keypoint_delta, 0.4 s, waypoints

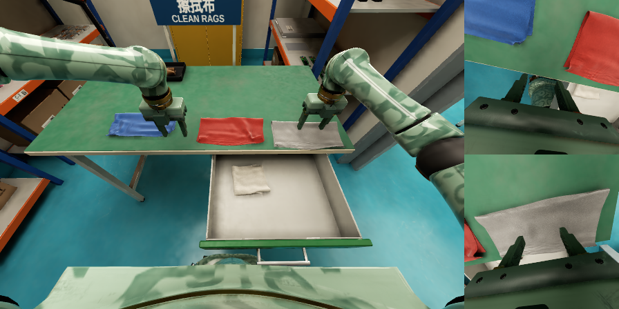R 290 414 405, -1 100 0, 100 1 0, 70. L -190 386 347, 0 100 0, 100 0 1, 55. Base. Head 0 56. Camera 1261, 0 83 56, 100 0 0

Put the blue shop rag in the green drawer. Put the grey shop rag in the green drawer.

R500500500 L419505551514497499502501500 B500500500
